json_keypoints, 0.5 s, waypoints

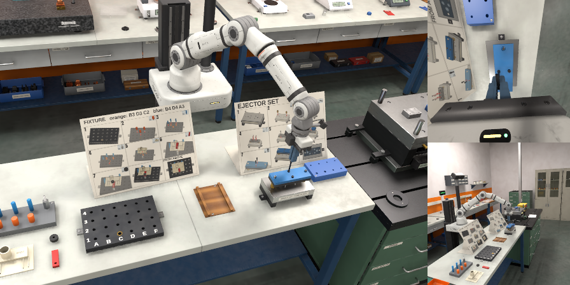R 685 234 176, 0 0 -100, 100 3 0, 4. Base. Camera 1633 -515 1150, -71 31 -63, 34 94 8
{"arm": {"points": [685.4, 233.3, 296.0, 673.2, 233.2, 176.0, 697.5, 233.9, 176.0]}, "base": [0.0, 0.0, 0.000]}

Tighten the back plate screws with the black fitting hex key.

{"arm": {"points": [712.4, 241.2, 308.6, 702.6, 241.6, 188.6, 722.6, 242.0, 188.6]}, "base": [0.1, 0.1, -0.001]}
